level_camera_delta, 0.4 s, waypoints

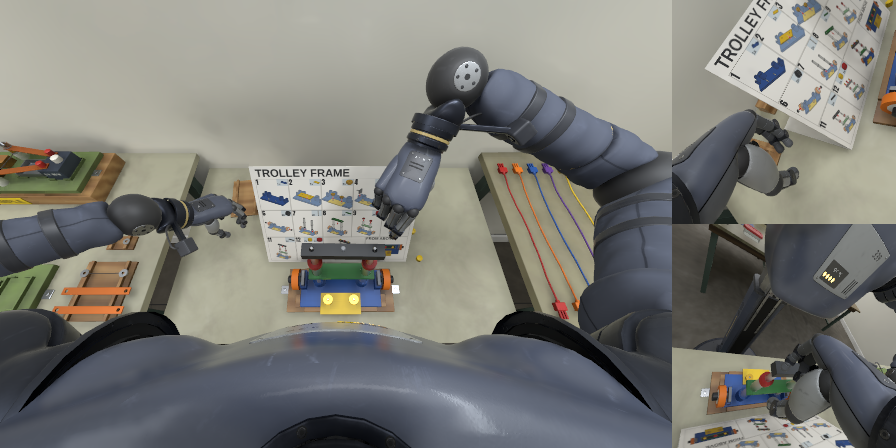R 115 372 193, -2 100 -8, -49 -8 -87, 26, tips 15 17 124, 15 74 125, 6 44 74, -10 40 66, -22 39 60. L -270 548 266, 1 100 -1, -64 0 -76, 28, tips 15 -26 124, 24 -69 126, 7 -68 125, -10 -40 66, -21 -39 60. Base. Head 0 63. Camera 691, 0 89 45, 100 0 0

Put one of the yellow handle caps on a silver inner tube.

R570530530493534497488t500506500i500495500m500500500r500501500l500500500 L499499501500500500501t500500500i500499500m500500500r500500500l500500500 B500500500
